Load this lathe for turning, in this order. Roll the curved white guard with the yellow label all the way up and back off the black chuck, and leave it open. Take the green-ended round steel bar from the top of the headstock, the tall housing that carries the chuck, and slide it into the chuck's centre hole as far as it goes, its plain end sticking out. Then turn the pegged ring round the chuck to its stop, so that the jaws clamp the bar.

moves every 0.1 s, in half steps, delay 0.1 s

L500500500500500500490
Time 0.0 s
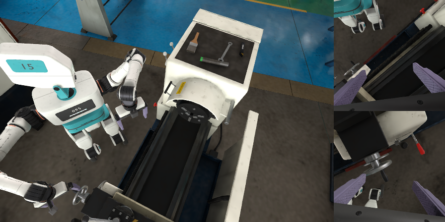C560 R389762264500600500417500445128e318706285 L475709354500600500583500555128e474662426

L486512503498496506500e514512505
L462532509497490518470e537532514
L441538524492486529500e557554540
L425528545482482537460e569580574
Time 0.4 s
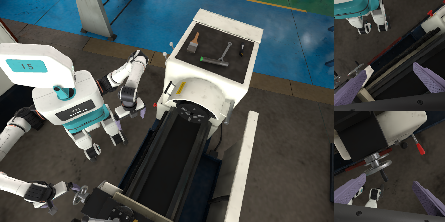C560 R389762264500600500417500445128e318706285 L469714355491600498580508560124e478666427

L430508563472480534469e567602600
L453486575464480526477e551616611
L477472582459478519500e533624608
L498470584459472511488e517628597
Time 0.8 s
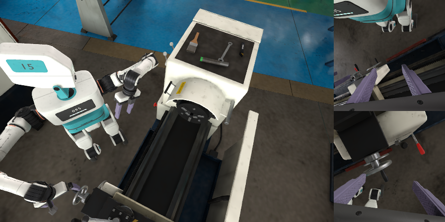C560 R389762264500600500417500445128e318706285 L456714369472592472565540564069e491687448

L511478579460466505500e501622580
L521486575464462500490
L529490570468458498500
L532492566472456496497e477580548
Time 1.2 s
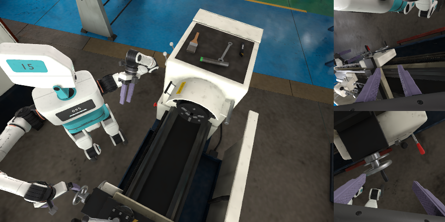C560 R389762264500600500417500445128e318706285 L459709387482577439546561564047e492714467

L532496562476456496500e472564538
L532498556480456495500e472552534
L532498552484458497500e472538530
L532496552486458497500e472526528
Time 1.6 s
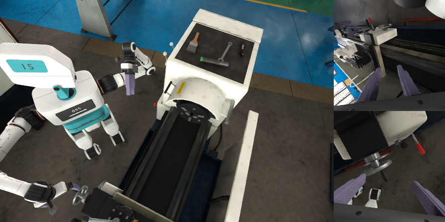C560 R389762264500600500417500445128e318706285 L466708400509564424527572564044e486730476

L532496556486456497500e472522526
L532494560486452499500e474514524
L534490562488448501500e472500528
L534484564490448503500e459492541
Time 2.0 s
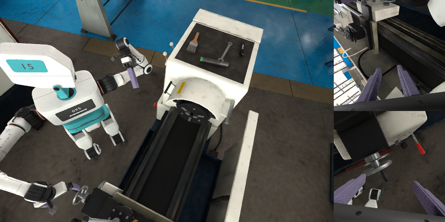C560 R389762264500600500417500445128e318706285 L473707413537555425505579561044e479736482

L534474562490448505500e443482552
L536464562490448507500e433468555
L546454551489452515500e423452553
L562446534489456523500e411432554
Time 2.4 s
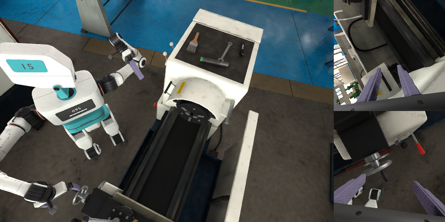C560 R389762264500600500417500445128e318706285 L481701427562553442477583551044e467731493

L581454509490462531500e412412540
L595470488488468537500e451406513
L593484478490474535500
L577496477492482527500
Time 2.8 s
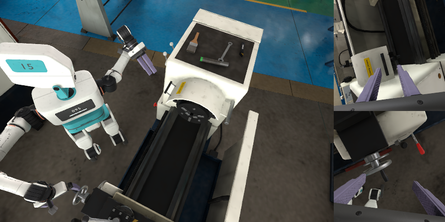C560 R389762264500600500417500445128e318706285 L499692428561565455444576534044e451713500

L545500483495492514500
L518502493496498506500
L502500498498500500500
L500500500
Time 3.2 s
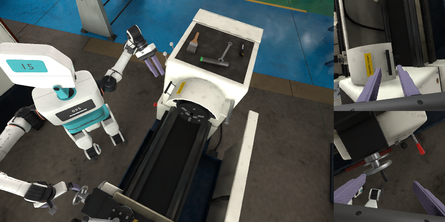C560 R389762264500600500417500445128e318706285 L508692425556570456435570528044e455704497

hold
L506508496500498496500
L515520487497496490500
L527534480495496482500
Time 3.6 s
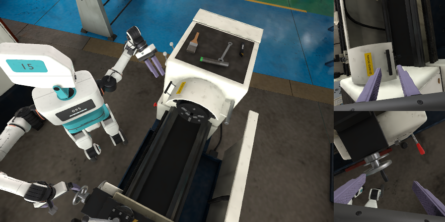C560 R389762264500600500417500445128e318706285 L509693425559568457436572527044e455705497

L536546476494494476500
L538548471494494476500
L536542472497496480496
L532534476497496486500
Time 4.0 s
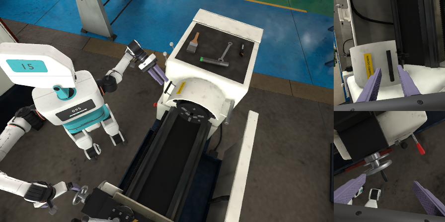C560 R389762264500600500417500445128e318706285 L516703419571555457449583522044e454717499

L529526482497498492494
L521518489
L515512491
L510508493
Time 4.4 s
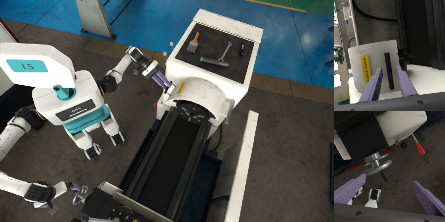C560 R389762264500600500417500445128e318706285 L523708415574551457453586520038e454720500

hold
hold
L500498502500500500462
hold
L500500500
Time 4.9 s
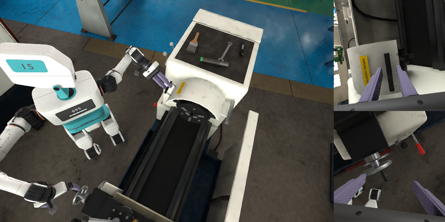C560 R389762264500600500417500445128e318706285 L523708415574551457453586520038e454720500

hold
hold
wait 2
L500494500500500498500
L500484500500500496500
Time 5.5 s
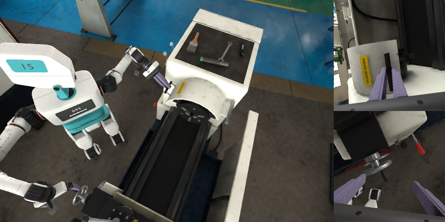C560 R389762264500600500417500445128e318706285 L523708415574551457453586520013e454720500

L502464500497498490500
L504440498495498484500
L506422498493498478500
L512408495490498477500
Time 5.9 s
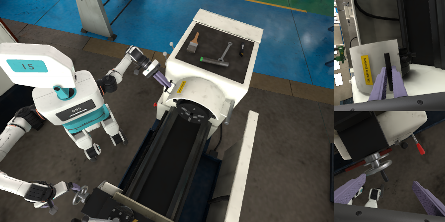C560 R389762264500600500417500445128e318706285 L523703415576549457455587519014e456718499

L518396493490498475500
L525390488488498473500
L533388486488498473500
L537388484490500477500
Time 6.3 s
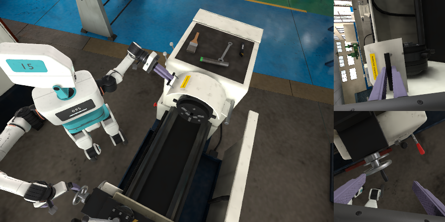C560 R389762264500600500417500445128e318706285 L526684414583534457468594514013e462714496

L543392481491500481500
L549392479491500481500
L553396478493498482500
L557400476493498482500
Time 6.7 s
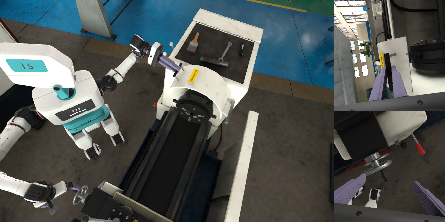C560 R389762264500600500417500445128e318706285 L533662410586523455479597509014e469704489

L560404474493500484500
L562408474493500484500
L566412472493498484500
L570416471493498484500
